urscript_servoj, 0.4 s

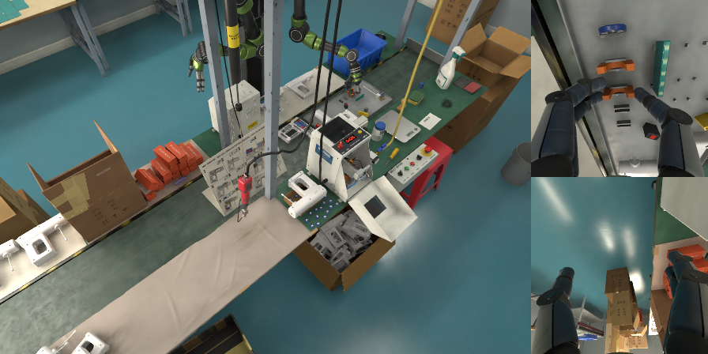R joints 92 -28 144 -42 -99 -91, -4 -461 994, -4 -31 -95, 99 -14 0, 126, tips 0 -75 146, 12 74 147, -12 74 147. L joints 25 -4 89 27 -56 134, 463 355 774, -2 0 -100, 98 -20 -2, 39, tips 0 29 146, 12 -26 147, -12 -29 147. Torso joints 700. Base. Camera 1433 -1156 2251, -45 37 -81, 64 77 0
servoj([1.6072, -0.4909, 2.5078, -0.7328, -1.7331, -1.5871]) # right
rq_move(0) # right
set_thumb([0.000, -0.075, 0.146]) # right
set_index([0.012, 0.074, 0.147]) # right
set_middle([-0.012, 0.074, 0.147]) # right
servoj([0.4380, -0.0701, 1.5583, 0.4782, -0.9688, 2.3334]) # left
rq_move(176) # left
set_thumb([0.000, 0.029, 0.146]) # left
set_index([0.012, -0.026, 0.147]) # left
set_middle([-0.012, -0.029, 0.147]) # left
set_torso([0.700])
set_base([0.000, 0.000, 0.0000])

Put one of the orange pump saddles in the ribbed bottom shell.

servoj([1.6074, -0.4912, 2.5078, -0.7327, -1.7322, -1.5866]) # right
rq_move(219) # left
set_thumb([0.000, 0.015, 0.141]) # left
set_index([0.012, -0.017, 0.144]) # left
set_middle([-0.012, -0.016, 0.144]) # left
